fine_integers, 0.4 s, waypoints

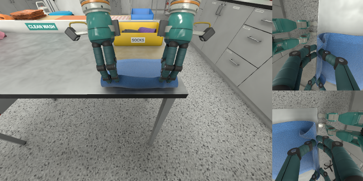R 406 -87 855, -32 10 -94, -95 0 32, 0, tips 0 -12 147, 12 3 148, -12 5 147. L 408 69 855, -32 -11 -94, 95 0 -33, 2, tips 0 10 146, 12 -9 148, -12 -8 148. Base. Head 0 48. Camera 187 0 1036, 67 0 -74, 0 -100 0
40648,-8686,85453,20662,-20992,-4528,0,0,-1187,14670,1152,347,14778,-1151,515,14721,40766,6896,85539,-20615,-21070,4604,184,0,1043,14605,1151,-944,14790,-1152,-759,14764,0,0,0,3,8361

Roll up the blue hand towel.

42220,-8684,84222,19232,-19767,-6416,0,0,303,14017,1151,-771,14234,-1152,-430,14257,42523,6895,84177,-19230,-19848,6586,0,0,-338,13993,1151,286,14255,-1151,411,14233,16,6,0,-12,8357
